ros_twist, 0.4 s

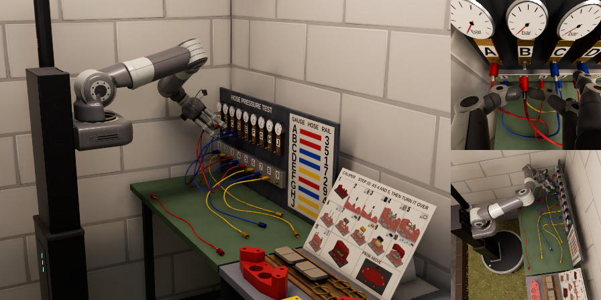R 693 362 247, 69 -9 -72, -11 -99 1, 9, tips 0 -19 159, 30 95 177, 0 13 161, -30 95 176. Base. Camera -509 -1946 830, 47 85 -26, 88 -48 -1

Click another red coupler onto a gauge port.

twist: {linear: {x: 0.025, y: 0.001, z: -0.019}, angular: {x: 0.00, y: 0.00, z: 0.01}}
gripper: {position: 0.000}
thumb: {thumb_x: 0.000, thumb_y: 0.000, thumb_z: 0.000}
index: {index_x: 0.000, index_y: 0.000, index_z: 0.000}
middle: {middle_x: 0.000, middle_y: 0.000, middle_z: 0.000}
ring: {ring_x: 0.000, ring_y: 0.000, ring_z: 0.000}
cmd_vel: {linear: {x: 0.000, y: 0.000}, angular: {z: 0.000}}
